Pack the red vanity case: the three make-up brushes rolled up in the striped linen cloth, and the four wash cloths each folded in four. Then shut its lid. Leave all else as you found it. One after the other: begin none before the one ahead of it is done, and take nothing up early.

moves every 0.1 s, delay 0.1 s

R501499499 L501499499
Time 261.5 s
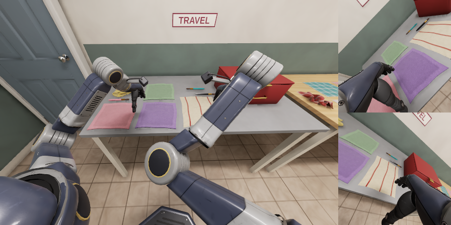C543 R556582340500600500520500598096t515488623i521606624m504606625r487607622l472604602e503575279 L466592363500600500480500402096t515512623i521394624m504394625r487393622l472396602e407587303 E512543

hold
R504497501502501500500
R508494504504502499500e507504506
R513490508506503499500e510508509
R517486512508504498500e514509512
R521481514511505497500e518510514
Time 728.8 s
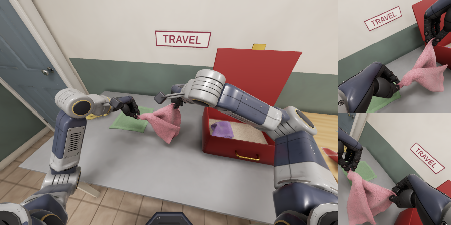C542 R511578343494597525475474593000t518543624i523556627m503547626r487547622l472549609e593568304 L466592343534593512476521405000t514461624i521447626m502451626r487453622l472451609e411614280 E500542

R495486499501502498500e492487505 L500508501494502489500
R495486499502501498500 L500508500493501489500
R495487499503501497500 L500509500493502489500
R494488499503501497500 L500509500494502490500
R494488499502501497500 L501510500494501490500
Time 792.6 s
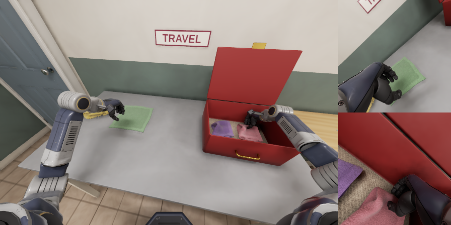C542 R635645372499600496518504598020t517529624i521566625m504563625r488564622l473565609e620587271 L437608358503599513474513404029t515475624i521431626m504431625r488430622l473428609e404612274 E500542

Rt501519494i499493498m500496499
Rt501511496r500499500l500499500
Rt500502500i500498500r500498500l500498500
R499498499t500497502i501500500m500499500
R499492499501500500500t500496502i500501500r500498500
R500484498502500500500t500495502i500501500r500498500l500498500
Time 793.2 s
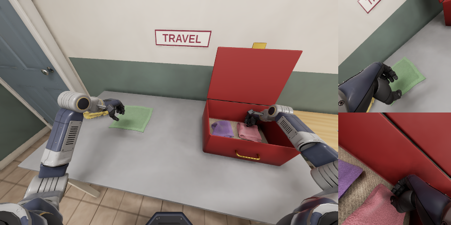C542 R634644372499600496518504598005t516542622i521563625m504561624r488561622l473562609e620586271 L437608358503599513474513404029t515475624i521431626m504431625r488430622l473428609e404612274 E500542

R501475497502500500500
R499469497503500499500t500496502i500501501m500501501
R499468497503500499500t499491502m500504501r500506500l500506500e507485494
R499469496502499500500
R499480497501499500500
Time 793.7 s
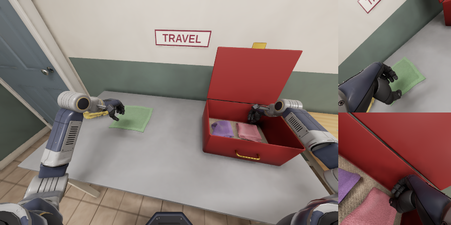C542 R635630372500600501518499598015t515533624i521565625m504562625r488562622l472563609e624580267 L437608358503599513474513404029t515475624i521431626m504431625r488430622l473428609e404612274 E500542

hold
hold
R499490498 Le502497498
R498480496501499500500t500495500i500505500m500505500r500505500l500505500
R496472494502499499500
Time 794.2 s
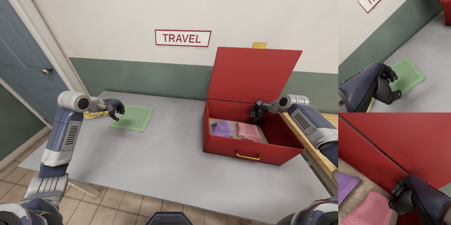C542 R634625371500600502517498599020t515530625i521565625m504564625r488565622l472567609e625578266 L437609358503599513474513404029t515475624i521431626m504431625r488430622l473428609e404613273 E500542

R494468492503499499500
R492467492503499500500
R491470491502499500500e504488492
R489473491502498500500e504488492
R488476490502497500500e504488492
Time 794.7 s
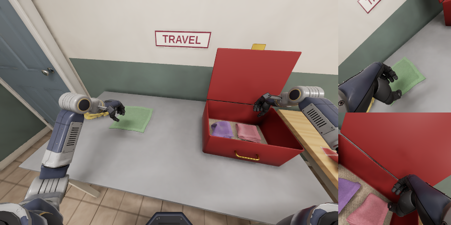C542 R631609368501600507515493599029t514525625i521569625m504569625r488570622l472572609e628573260 L437610358503599513474513405029t515475624i521431626m504431625r488430622l473428609e404614273 E500542

R484478489502497500500e503493493
R481479489502497500500e502494494
R477480489501496500500e502494493
R474481488501496500500e502493494
R471483487502497500500e502494493
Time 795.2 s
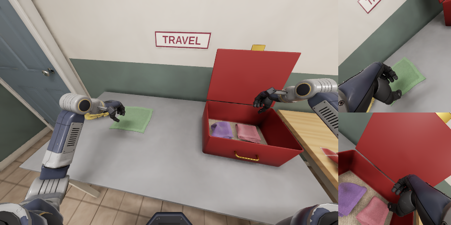C542 R620598362501599510508490599030t514525625i521569625m504569625r488570622l472572609e629569255 L437610358503599513474513404029t515475624i521431626m504431625r488430622l473428609e404614273 E500542

R469484487502497500500e502491493
R466486486501496500500
R465489486501496500500
R471492489
R479495492501498501500
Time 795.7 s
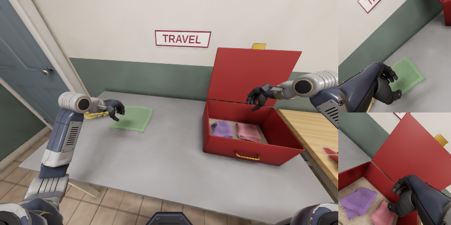C542 R603590355501599513502487599030t514525625i521569625m504569625r488570622l472572609e630565252 L437609358503599513474513404029t515475624i521431626m504431625r488430622l473428609e404613274 E500542

R489498495
hold
hold
hold
hold
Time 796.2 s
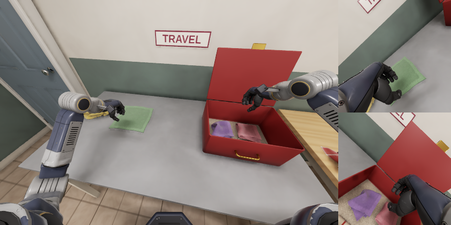C542 R599589354500599514501486599030t514525625i521569625m504569625r488570622l472572609e630565252 L437609358503599513474513404029t515475624i521431626m504431625r488430622l473428609e404613274 E500542

B501505499
B503514496
B504524494
R495498500500500499500 B506532492
B508541490
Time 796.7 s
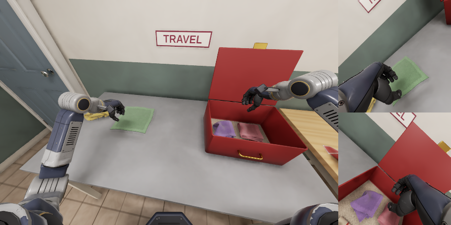C542 R598589354500599514501486599030t514525625i521569625m504569625r488570622l472572609e629565253 L437609358503599513474513404029t515475624i521431626m504431625r488430622l473428609e403613274 E500542

B509548487
B510554486
R499499499 B512559485
B512563484
B513565483
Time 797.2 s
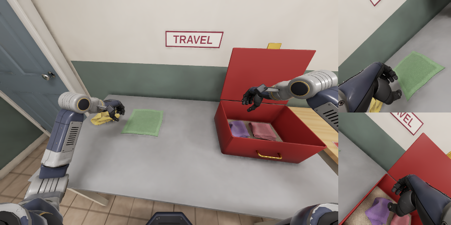C542 R599589354500599514501486599030t514525625i521569625m504569625r488570622l472572609e629565253 L437609358503599513474513404029t515475624i521431626m504431625r488430622l473428609e404613274 E500542

B513565483
B513565483
B512563483
B512559484
B511555486
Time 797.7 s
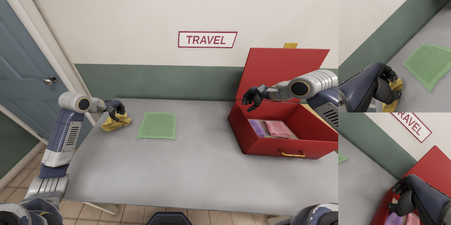C542 R599589354500599514501486599030t514525625i521569625m504569625r488570622l472572609e631565252 L437609358503599513474513404029t515475624i521431626m504431625r488430622l473428609e405613274 E500542

B509549488
B508542489
B506534491
B505525493
B503516496
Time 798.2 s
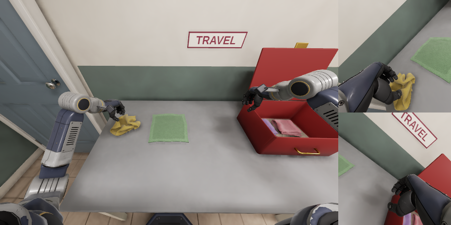C542 R599589354500599514501486599030t514525625i521569625m504569625r488570622l472572609e631565252 L438609358504599513474513404029t515475624i521431626m504431625r488430622l473428609e405613274 E500542

hold
hold
hold
hold
hold
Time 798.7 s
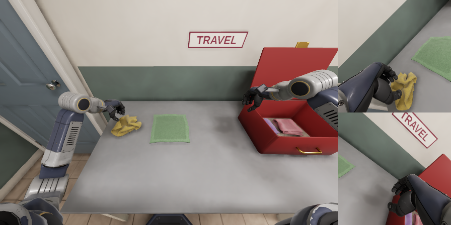C542 R599589354500599514501486599030t514525625i521569625m504569625r488570622l472572609e629565252 L437609358503599513473513405029t515475624i521431626m504431625r488430622l473428609e404613274 E500542

hold
R491502503500499500500 L504501503
R484506508 L510502507
R477511513499498500500 L515504512499500500500
R471514516499497500500 L518506515
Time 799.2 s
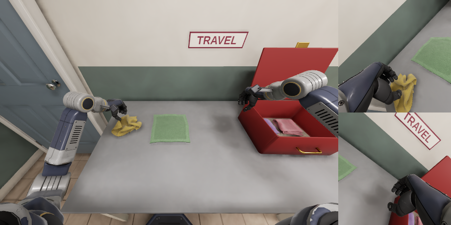C542 R593592358500599513499487599030t514525625i521569625m504569625r488570622l472572609e629566258 L441610362503599512474513404030t515475624i521431626m504431625r488430622l473428609e406612277 E500542

R469515518499497500500e491500528 L518507517499499500500
R470515518499497499500e491498528 L518507516
R470515517499497499500 L518507515
R470515516499497500500 L518508515499500500500
R471516517499497500500 L518509516
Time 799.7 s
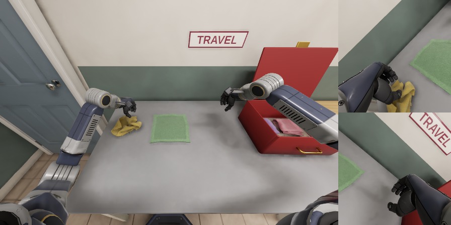C542 R576601368500599510493490599030t514525625i521569625m504569625r488570622l472572609e623566273 L452614371503599510474510404030t515475624i521431626m504431625r488430622l473428609e411610284 E500542

R471517517500497500500 L518509516499499501500
R472518517500497500500e484507524 L517509516
R472518517499497500500e482504525 L516509515
R473519517499497500500 L516511515500500500500
R473519517499497500500 L516512515499500500500
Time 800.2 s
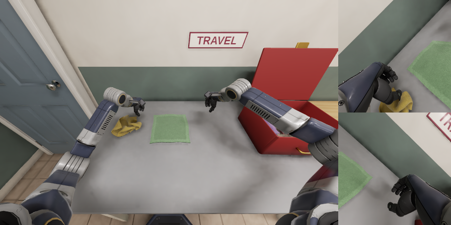C542 R560612378499600508487492599030t514525625i521569625m504569625r488570622l472572609e614570286 L461621380502600508475508404030t515475624i521431626m504431625r488430622l473428609e417608291 E500542

R474519517499497500500 L516511516499500500500
R474520517499497500500 L516512516
R474521517500497499500 L516513515499500500500
R475522517500498499500e474508520 L515514515
R475522517499498500500e473506519 L515514515499499500500
